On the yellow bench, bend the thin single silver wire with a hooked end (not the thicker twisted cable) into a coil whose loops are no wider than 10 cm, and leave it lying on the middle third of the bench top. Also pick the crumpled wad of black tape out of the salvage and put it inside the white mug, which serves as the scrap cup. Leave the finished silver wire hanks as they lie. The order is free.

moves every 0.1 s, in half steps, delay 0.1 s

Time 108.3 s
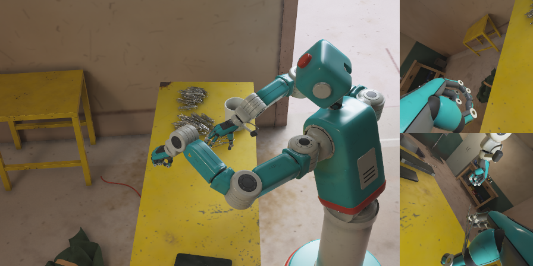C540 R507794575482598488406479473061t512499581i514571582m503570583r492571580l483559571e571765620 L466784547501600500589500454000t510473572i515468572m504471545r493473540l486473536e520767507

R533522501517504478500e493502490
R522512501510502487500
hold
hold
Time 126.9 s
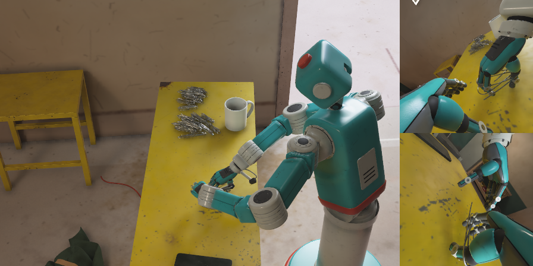C540 R506830564486599495407485467029t511514582i514552582m503554582r492551581l482554572e569790606 L496820553519591537562518423064t510508581i514431582m503430583r492429580l481432568e536771493

Rt499500500m500498500r500496500l500495500 L506494500542454480500
Ri500499500 L508492499542454480500e547548489
Rt499500500m500499500 L508492499542456480500e550554494
Rr500499500l499497500 L509492501542456480500e550556500
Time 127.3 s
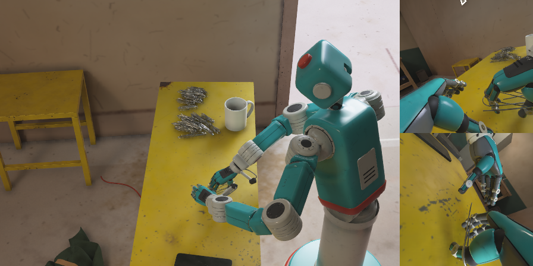C540 R507830564486599495407485467027t511514582i513550582m503551582r492546581l483549572e569790606 L497818553513572568586526456064t510508581i514430582m503430583r492429580l481432568e546779490

L508494503540456481500e547550504
Rt499500500 L507494501536460483500
L507496501531468485500
L507496501523476488500
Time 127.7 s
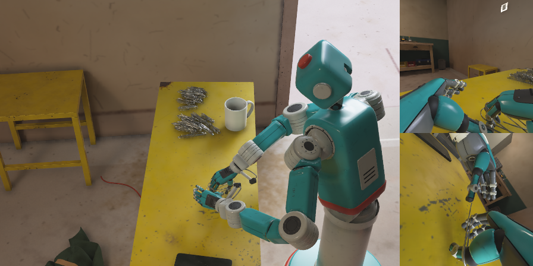C540 R507830564486599495407485467027t511513582i513549582m503550582r492545581l483548572e569790606 L498817554497549587597521491064t510508581i514430582m503430583r492429580l481432568e556789491

L504496500516482491500
hold
L502498499502496499500
hold
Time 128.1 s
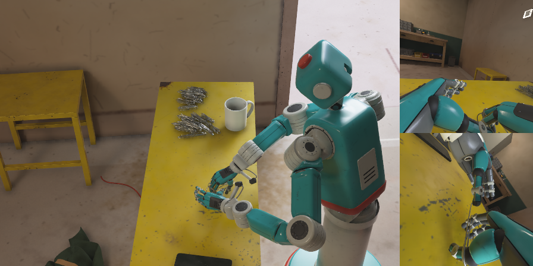C540 R507830564486599495407485467027t511512582i513549582m503550582r492545581l483548572e569790606 L498816554488538592599515507064t510508581i514430582m503430583r492429580l481432568e561793492

hold
L503498501
L502500506
L501502508
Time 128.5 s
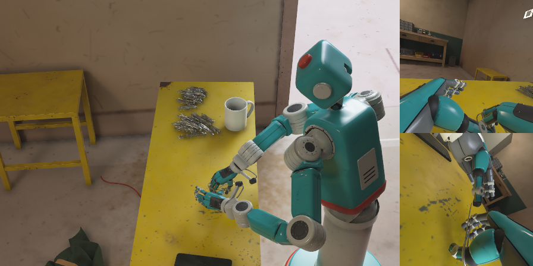C540 R507830564486599495407485467027t511512582i513549582m503550582r492545581l483548572e569790606 L498816555487538592599515508064t510508581i514430582m503430583r492429580l481432568e561793492

L502504510
L502506514
L501504513
L501502508
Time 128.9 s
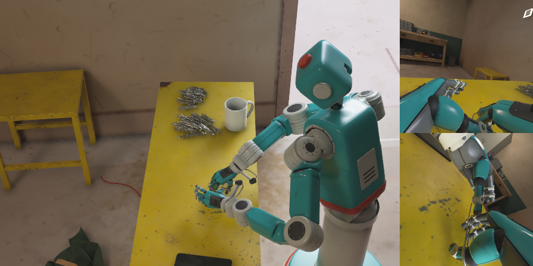C540 R507830564486599495407485467027t511512582i513549582m503550582r492545581l483548572e569790606 L498817557487538592599515508064t510508581i514430582m503430583r492429580l481432568e559794493

hold
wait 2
Rt499500500i501502500r500501500l499499501
R503496497496500502500t499496500i501504500m500504500r500506500l499502501
R503496492494500500500t499493500i501508500m500507500r500510500l499509500
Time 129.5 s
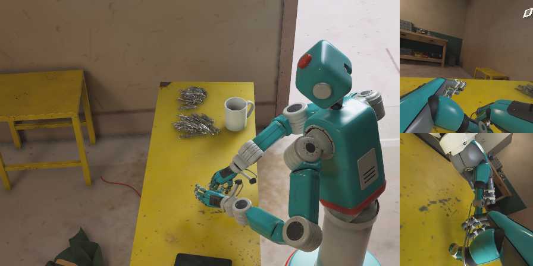C540 R507830564486599495407485467027t511512582i513549582m503550582r492546581l483549572e569790606 L498818558487538592599515508064t510508581i514430582m503430583r492429580l481432568e558794493

R504494490494498500500t499492500i501508500m500507500r500510500l499510499
R504494490494498500500t499492500i501508500m500506500r500508499l499509499
R504494490492498501500t500491500i501506500m500505500l499506499
R504496490491498499500t500491500i500506500l498504499
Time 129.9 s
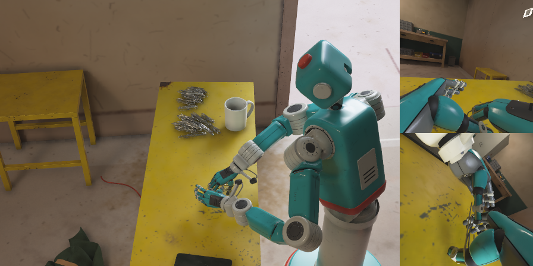C540 R507829562486598490407483467038t510508582i514556583m503557583r492557580l483559572e569791606 L498818558487538592599515508064t510508581i514430582m503430583r492429580l481432568e558794493

R504494490491498499500m499503500r500501500
R504494490492500501500t500493499i500504500
R504494490492500501500t500495499i501502500r500498500l498500500
R504494490492498501500t501507500i500495500m500498500r500495500l499495500
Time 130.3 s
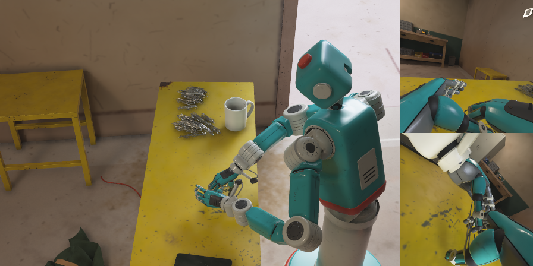C540 R507828560486598483407481468044t510504583i513560583m503558583r492558580l483560572e569791606 L498818558487538592599515508064t510508581i514430582m503430583r492429580l481432568e558794493

R504494490492498501500t501519497i500489499m500494499l499495500
R504496490491498499500t502527495i500485499m500492499l499496500
R502496490493498499500t501517496i500489499m500492499r500494500l499494499
R503496492494498500500t500506498i501493499m500493499r500490500l498491499
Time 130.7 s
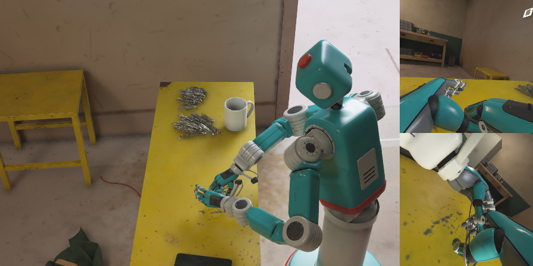C540 R507827557486596477408479467016t511523580i513548582m503551582r492553580l483554573e570792606 L498818558487538592599515508064t510508581i514430582m503430583r492429580l481432568e558794493

R504496494t499498501m500494500r500489500l499490499
R505498496498500501500t499495502i501498500
Rt499495502i500500501m500498501r500496500l499495500
Rr500497500
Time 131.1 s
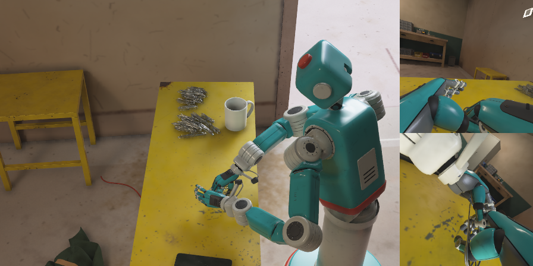C540 R507827556486596475408478468011t511523580i514543582m503544582r492542580l484545572e570792605 L498818558487538592599515507064t510508581i514430582m503430583r492429580l481432568e558794493

Rt499498501l498496500
Rm500499500r500498500
R502496499t499496501i501504501m500503501r500503501l498501500 Lt500498500
Rt499487501i501512501m500511501r500514502l498510501 Lt500498501
Rt499480501i501519501m500516501r500522500l498518499
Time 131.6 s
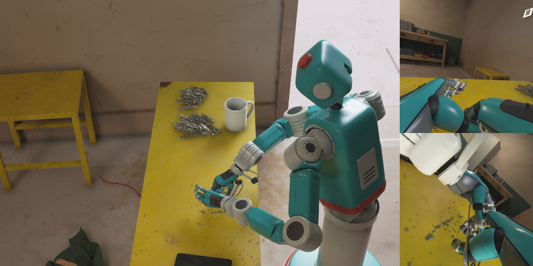C540 R507827556486596475408478468016t511518582i513544583m503545583r492542581l483544573e570792605 L498818558487538592599515508064t510508581i514430582m503430583r492429580l481432568e559794493

R502498499t499481500i501518500m500516500l497517498 Lt500500501
Rt500484498i501515498m500511499r500512498l499514496
Rt500488497i501510497m500508498l499511495
R504496498t501489497m500506498r500503500l499509495 L501500497t501500500
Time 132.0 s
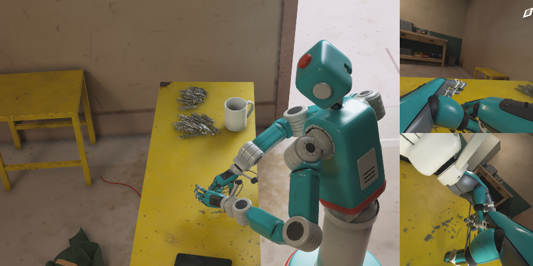C540 R507827556486596475408478468051t509502583i514564583m503561583r492562580l483561571e569792605 L498818558487538592599515507064t510508581i514430582m503430583r492429580l481432568e558794493

R504492498499500503500t501489498m499505499r500502500l499508496 L501502497
R506490498498502505500l498506496 L500504496
R506488500498502505500t501491498i500502500r500501500 L502508495t499500500
R506486500498500505500t502494498i500499500r500499500l497503499 L501508493
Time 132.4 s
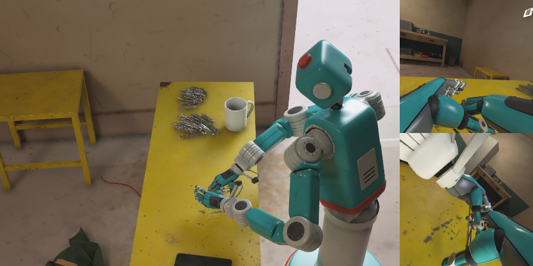C540 R507826556484595474408476468060t508496582i514567582m503565582r492565580l483566569e570792606 L498818557487538592599515507064t513508581i514430582m503430583r492429580l481432568e559795493

R506486500498500505500t502508501i500492501m500497500r500494500l498495502 L501510493t495500500
R506488500498502505500t502520501i500485502m500494500r500493500l499494503 L501508493t496499500
R506486500498502505500t502527499i500483501m500492500r500494500l499494502 L501508493
R506486500498500505500t501516499i500489500r500495500l499495501 L501508491
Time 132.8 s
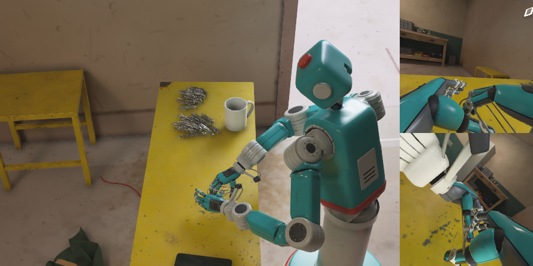C540 R508824555481594473409472469041t511507583i513558583m503560583r492559580l483562571e570793607 L498820556487538591599515508064t512507581i514430582m503430583r492429580l481432568e560796494

R507486501498500505500t500506498i500493499m500495500r500494500l499493501 L502508490t495500499
R509486501498502505500t499505497i501490498m500488499r500483500l499483501 L501506491500502500500t495501499
R509486501498502505500t498502498i501492499 L501506491t494501499
Rt498500499i500495499m500493499
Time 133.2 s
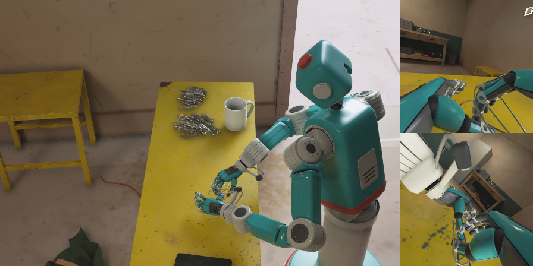C540 R509821555477593472410469470019t512519582i514547583m503549582r492548581l483549573e571794608 L498822554488538592599514507064t512508581i514430582m503430583r492429580l481432568e561798494

Rt498499500i500497500m499498500l499495499 Lt493499500
R503496501t498499500
Ri500499500 Lt493499500
Rr500499500l499498500
hold
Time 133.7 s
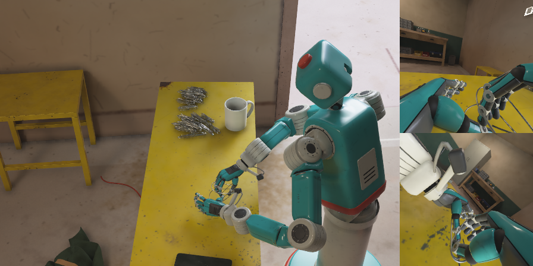C540 R509820555476593471410468471019t512516582i514544583m502545582r492540580l483542572e571794609 L498823554488538592599514507064t510509581i514430582m503430583r492429580l481432568e562798495

Rt498500500r500499500 Lt495499500
Rt499493500i500509500m500507500r500509500l499511500 Lt498500500
Rt499481501i501524500m500519501r500521501l499525497 Lt499500500
Ri501527498m500517500r500521501l499526495 Lt500501500
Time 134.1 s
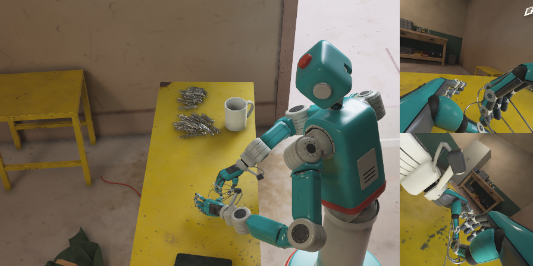C540 R509820555476593471410468471020t510515582i513545582m502546582r492541580l483543572e571794609 L497823554488538592599514507064t506507581i514430582m503430583r492429580l481432568e562798495

Rt500485500i501523496m501512500l500523491 Lt501501500
Rt501489498i500514495r500507499l500513493 Lt503501500
Rt502488498i500509497 Lt503501500
Rt503485497i500505498l500507496 Lt503501500
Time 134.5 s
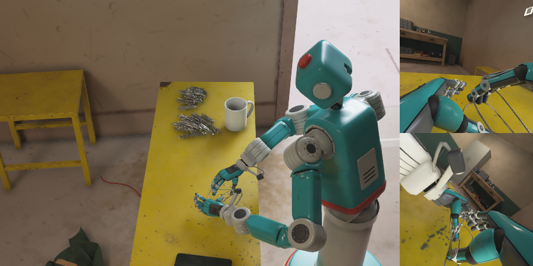C540 R509820555476593472410468471051t508506583i514570581m503563583r492562581l484565569e571794609 L497823554488538592599514507064t508507581i514430582m503430583r492429580l481432568e562798495

Rt504483497i501502500l500505497
Rt505483496i500498501l500505498
Rt505483496i499495502l499505498
Rt505484496i499494502m499501500l499504498
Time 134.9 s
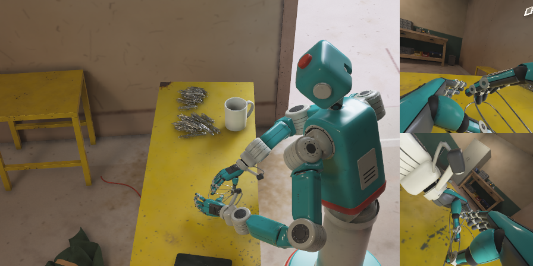C540 R509820555476593472410468471056t508502583i515574580m503563583r492564581l484564569e571794609 L497823554488538592599514507064t510508581i514430582m503430583r492429580l481432568e562798495

Rt505485496i499493502m499502500r499501499l499503499
Rt506486496i499493502r499502499l497503499
Ri500493502m499504500r499503499l497503500
Rt505487495i500493501m499505499l497503499
Rt505488495i500493501m499506499r500505499
Rl497505498
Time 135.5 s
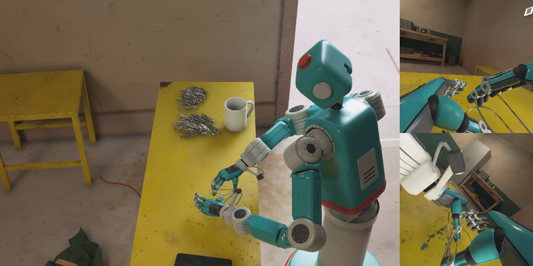C540 R509820555476593472410468471056t510497582i514566582m502560583r491561580l483559571e571794609 L497823554488538592599514507064t510508581i514430582m503430583r492429580l481432568e562798495

Rt505490496i499495501m499507499r500506499l497505498
R503500501t506492497m500508499r500507499
R502500506t506493497m500508499l497504499
R500502511t505493497m500509499
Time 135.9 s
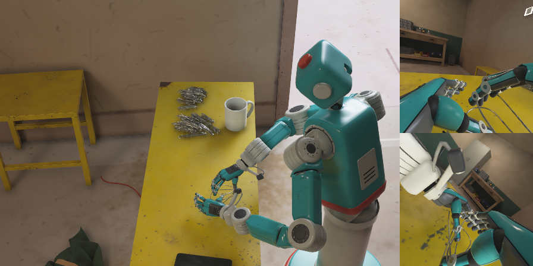C540 R509821556476593472410468471055t512498582i514565582m502562583r491563580l483560571e572794609 L497823554488538592599514507064t510508581i514430582m503430583r492429580l481432568e562798495

R501504517t502492497i499495501r501506499l497503500
R500506522t501491497l497502500
R499506524t501490497i500494501m500508498
R497506523t501490497i500494501l497503498 L503496501t499500500
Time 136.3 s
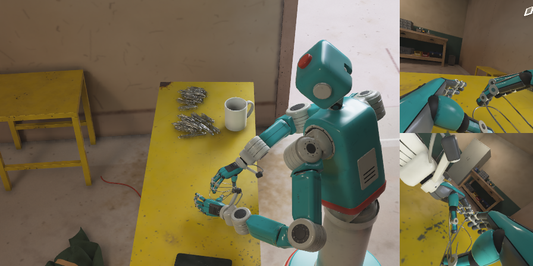C540 R509822559476593471410468471055t511499581i514564583m502563583r492564581l483560572e572794611 L497823554488538592599514507064t511508581i514430582m503430583r492429580l481432568e562798495

R495506515m501508498 L503488501
R495506504t501491497m501509498l497504498 L503482501501500502500
R496506495l497503499 L504478498
R497504488l497502500 L504478498
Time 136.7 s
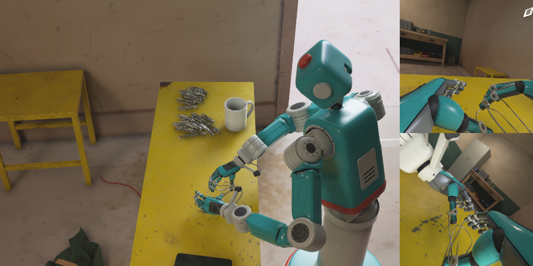C540 R507823562476593471410468471055t509498581i514564583m502563582r492565581l483561570e572793612 L498820554488538592599515507064t510508581i514430582m503430583r492429580l481432568e562797494

R499500483t504490498l497501500 L503480501
R503496477t502491498r500504498l497500501 L501486502
R507494475t504491498i499495501m501509499 L502492499
R508492473t503491497r500504498l497499500
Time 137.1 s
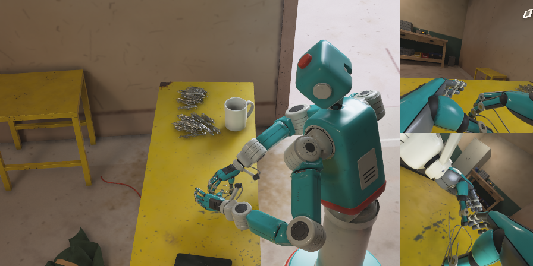C540 R507824558476593472410468471056t508498581i514564583m502564582r492564580l483560571e572794609 L498817554488538592599515507064t510508581i514430582m503430583r492429580l481432568e561794493

R510490476l498500499
R511490480l498501499
R508492488r499505499l499501500
Rt502493498i500498500m500502500r499505500l499500500
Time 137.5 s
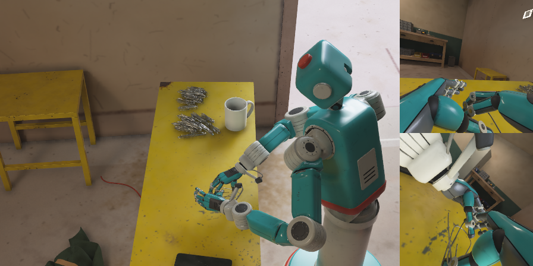C540 R508822553476593472410468471060t509495580i514561583m503571582r492564580l481558571e571794607 L498817554488538592599515507064t510508581i514430582m503430583r492429580l481432568e561794492

Ri500499500m500495501
Rt503494498m499493501
Rt502495498i500501500m499493501l500501500
R503500501i500502499l500501500 L503494501
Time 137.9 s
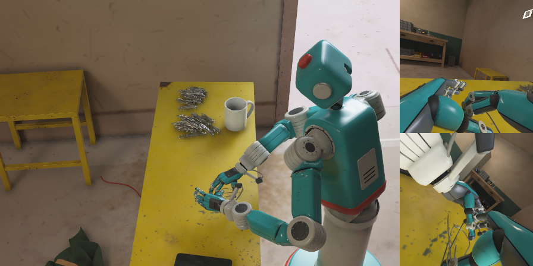C540 R508822553476593471410468471060t509494580i513560584m503568582r491567580l482556572e571794606 L498817554488538592599515507064t510508581i514430582m503430583r492429580l481432568e561794492

R505500502i500503499m500496500r501500500l500502500 L502480499
R506498504i500504499r500498500 L502468499
R509496505m500497500r500496501l501504499
R509496505i500502500 L503498501t501500500
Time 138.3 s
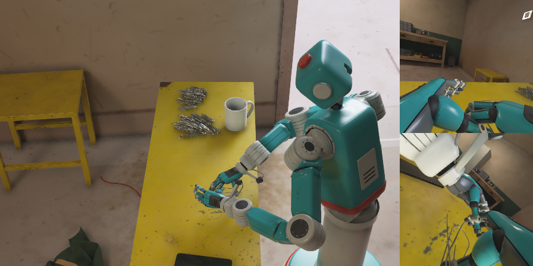C540 R509822554476593471410468471061t510493579i514564582m503564582r491568580l483553572e571794607 L498813554488538592599515507064t509508581i514430582m503430583r492429580l481432568e560791491

R507496506l501505499 L500510500
R507496506r501498500 L500512500t502498501
R507494506l500506499 L502512499
R507492506i500499500r500498500 L504510498t500499500
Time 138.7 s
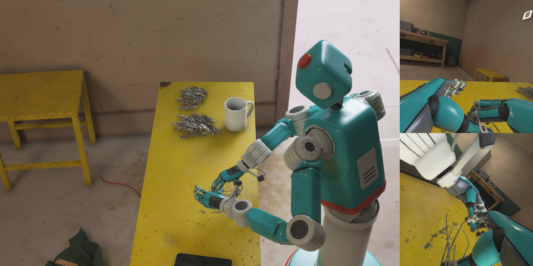C540 R510821555476593472410468471062t509492579i514565582m503564583r492565580l484553572e572794609 L498815554488538592599515507064t510508581i514430582m503430583r492429580l481432568e560792492

R508488503r500498500l500507499 L502506499
R508484503
R507482506r500498500l499507498e502498506 Lt499501500
R507482506t503497499l499508497e502498506 Lt498500500
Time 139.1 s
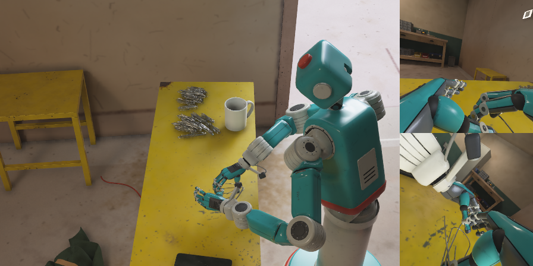C540 R511819556476593472410468471061t509493579i514564582m503563583r492565580l485555573e572794610 L498816554488538592599515507064t512508581i514430582m503430583r492429580l481432568e561793492

R506488504t502497499l498509497e500498504 Lt496500500
Rl497510497 Lt494499500
Rl497510497 Lt492499500
Rl496509497 Lt491498500
Rt503496499 Lt491498500
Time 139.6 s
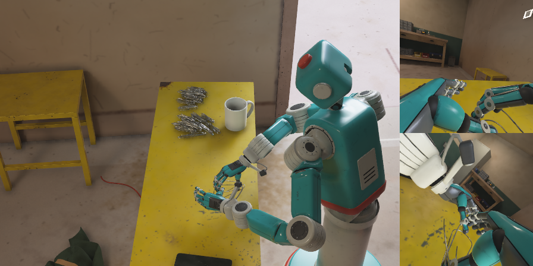C540 R511818556477593472410468470060t509494580i514564582m502564583r492566580l485557571e572794611 L498816554488538592599515507064t513508581i514430582m503430583r492429580l481432568e560793492

Rt502495499r500497501l495509497 Lt490498500
Rt503495499
Rt502495498r500496501 Lt490498499
Rt504495498l495508498
Rt502495498l494508498 Lt490498499
Rt503495498l494507498
Rr501496500
Lt492498499
Rt502494499m501498499r501496500l493507498 Lt492497499
Lt491497499
Lt492497499
Rt504495498l493506499 Lt494497500
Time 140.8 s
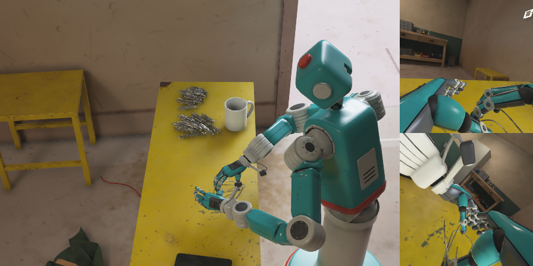C540 R511818556477593472410468470060t509494580i514564582m502564583r491564580l485556571e572794611 L498816554488538592599515507064t509507581i514430582m503430583r492429580l481432568e560793492

Rm501499499r501497501 Lt497498500
R502498499l493506499 Lt504501501
Rt502496498 Lt506503501
Rm502499500l494506499
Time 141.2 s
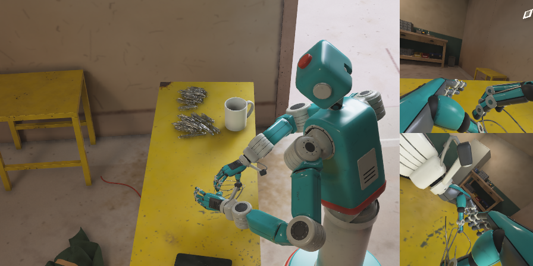C540 R511817557476593472410468471060t510494580i514564582m502563582r492563580l484555572e572793611 L498817554488538592599515507064t505506581i514430582m503430583r492429580l481432568e561793492

hold
Rt501495499r501498500l495506499 Lt502501500
Rl495506499
Rr501499500 Lt501500500
Rt503496499m500499501l495505499
Rr501500500l496505499
Rt504497499m500499501
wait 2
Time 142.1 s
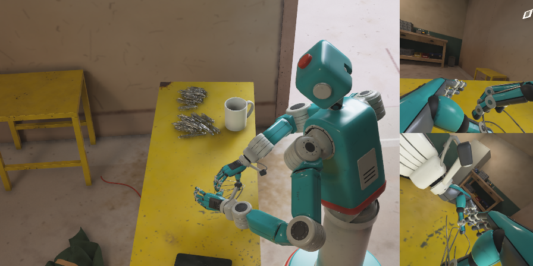C540 R511817557476593472410468471062t510493580i514564582m503565583r492563580l483554572e572793611 L498816554488538592599515507064t510508581i514430582m503430583r492429580l481432568e561793492

Rr501500500l497505499
Rl497504499
Rm499498500r501501500
hold
Rm499497500
Rl498504500
Rl498503500
hold
Rl497503499
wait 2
Rm500499500r500500499
Rl497504500
hold
Rr500499500
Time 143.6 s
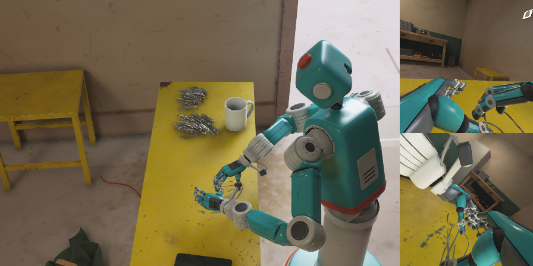C540 R511817557476593472410468471062t510492580i514564582m502563583r492565580l483552571e572793611 L498816554488538592599515507064t510508581i514430582m503430583r492429580l481432568e561793492

Rt502498499m501500500l497503500
hold
hold
Rr501499501
Rt501498499
hold
Rm500501500
hold
hold
Rt501498500
hold
hold
Rt502498499r500498500l497503500
Rt503499499
hold
Rt502499500
hold
Rl497504499
hold
hold
Rt502499500
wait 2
Rl497503500
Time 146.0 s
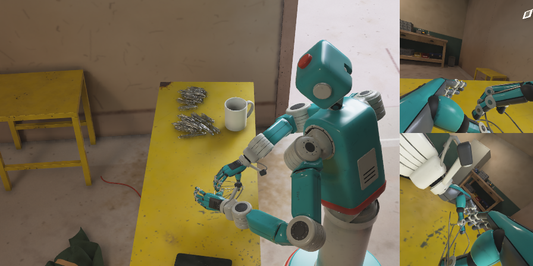C540 R511817557476593472410468471059t512495581i514564582m503564583r492564580l481552572e572793611 L498816554488538592599515507064t510508581i514430582m503430583r492429580l481432568e561793492

Rt501499499
hold
Rt501500500
Rt502500500l497502500
Rr501499500l498502500
Rl497502500
Rt501500500
hold
Rt501500500l498502500
Rt501500500
hold
Rt501501500
Rl496502500
Rt501501500r500498501l498502500
Rl497502500
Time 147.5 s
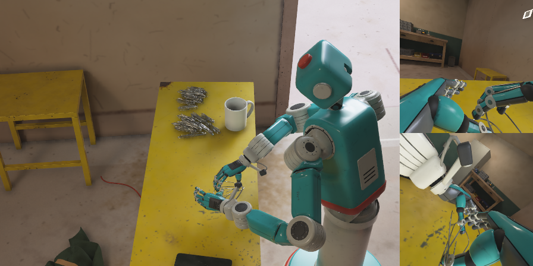C540 R511817557476593472410468471055t512499581i514564582m503564583r492565580l480551572e572793611 L498816554488538592599515507064t510508581i514430582m503430583r492429580l481432568e561793492

Rl497502500
Rt500501500
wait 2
Rr501498500
Rt501500501l497503500
Rl498502500
Rt501501501
hold
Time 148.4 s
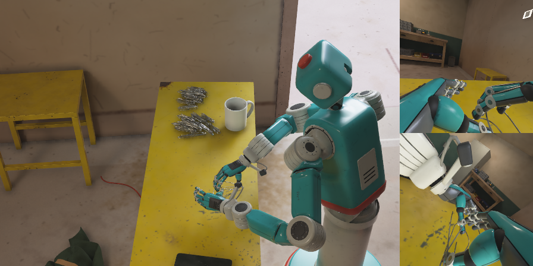C540 R511817557476593472410468471054t511500582i514564582m503564583r491564580l479552573e572793611 L498816554488538592599515507064t510508581i514430582m503430583r492429580l481432568e561793492

Rl498503499
Rt500499500r501498500l499504499
hold
Rt500498500l499504499
Rr501497500l498502500
Rt500498499
Rt500498499
Rt500497499
hold
Rt501498500r500498500l498503500
Rt502499500
hold
Rr500499501l499504499
Rl498504499
Rr499499501l499504499
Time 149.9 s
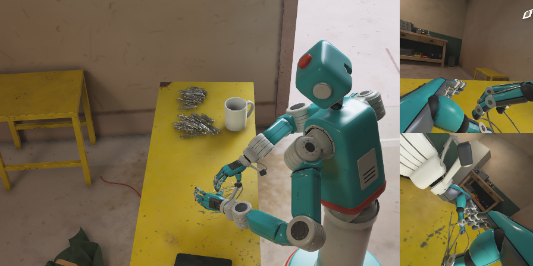C540 R511817557476593472410468471055t510499582i514564582m503564583r492564580l480552573e572793611 L498816554488538592599515507064t510508581i514430582m503430583r492429580l481432568e561793492

Rl499504499
Rt502499500
hold
Rr500497500l499504499
R503498501
R502500506
R503502512
R501504519
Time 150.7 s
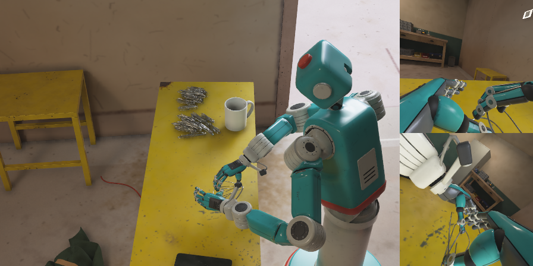C540 R511817557476593472410468471055t510500582i514564582m503564583r492565580l480553572e572793612 L498816554488538592599515507064t510508581i514430582m503430583r492429580l481432568e561793492

R500504522t502498500
R499508524r500497501l499503500
R498512525
R496516521t502497500
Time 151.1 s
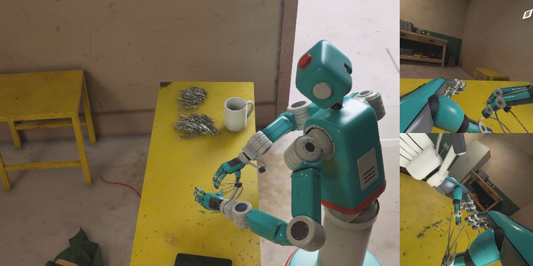C540 R511819561476593471410468471055t510499582i514564582m503564583r492565580l480553572e574793614 L498816554488538592599515507064t510508581i514430582m503430583r492429580l481432568e561793492

R495520515
R497522508r500496500
R497520503
R497516499
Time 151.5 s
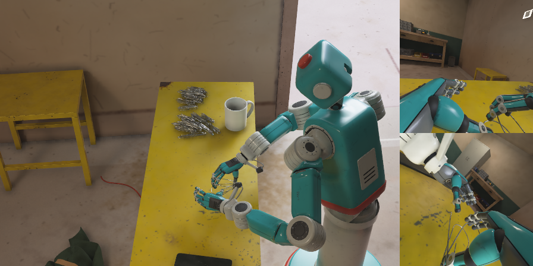C540 R509823565476593471410468471056t510499582i514564582m503564583r492564580l480552572e574794615 L498816554488538592599515507064t510508581i514430582m503430583r492429580l481432568e561793492

R497512499
R500506500t501498500
R502502499r499498501
hold
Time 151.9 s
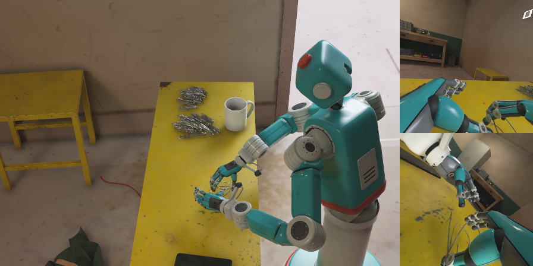C540 R508826565476593471410468471056t510498582i514564582m503564583r492564580l480552572e574795614 L498816554488538592599515507064t510508581i514430582m503430583r492429580l481432568e561793492

hold
hold
R504490498l499505499
R504484498
